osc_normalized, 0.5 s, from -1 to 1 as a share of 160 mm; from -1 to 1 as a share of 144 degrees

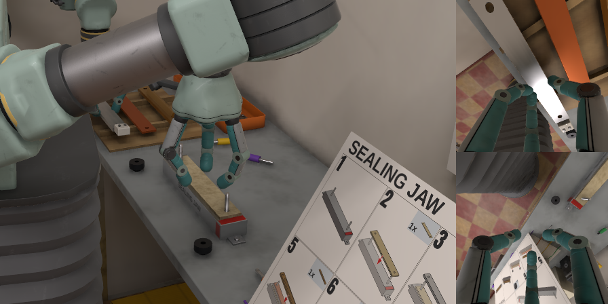R 353 -73 199, 0 0 -100, 97 24 0, 41, tips 0 -29 146, 25 14 146, -25 14 147. L 260 528 43, -1 0 -100, 98 19 -1, 17, tips 0 37 146, 4 -4 145, -5 -4 144. Base. Camera 132 -972 688, 24 86 -44, 97 -25 4

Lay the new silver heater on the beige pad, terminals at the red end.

[0.000, 0.000, 0.000, 0.000, 0.000, 0.000, 0.42, 0.000, 0.000, 0.000, 0.000, 0.000, 0.000, 0.000, 0.000, 0.000, 0.001, -0.004, 0.097, 0.000, 0.000, 0.000, 0.51, 0.000, 0.000, 0.000, 0.000, 0.000, 0.000, 0.000, 0.000, 0.000, 0.000, 0.000, 0.000]
